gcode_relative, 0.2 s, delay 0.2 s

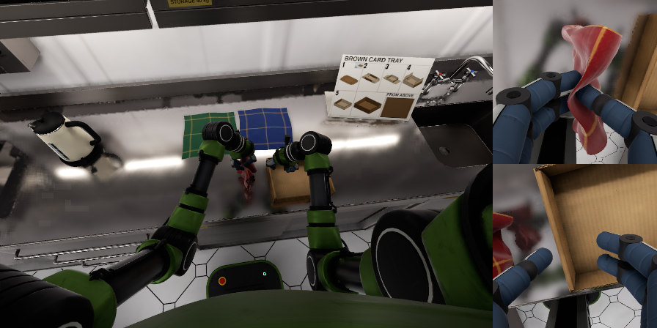R 489 -208 147, 17 -3 -98, -17 -99 0, 40, tips 0 -29 145, 12 28 146, -12 28 147. L 515 -57 158, 1 -1 -100, 0 -100 1, 0, tips 0 9 143, 12 -2 146, -12 -2 145. Base. Camera 99 -11 928, 48 -7 -88, -15 -99 0

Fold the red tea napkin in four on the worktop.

T1 G91 G1 X0.0 Y0.0 Z0.0 A0.0 B0.0 C0.0 S40.7
T2 G91 G1 X-0.3 Y3.5 Z-3.7 A0.0 B0.0 C0.0 S0.1
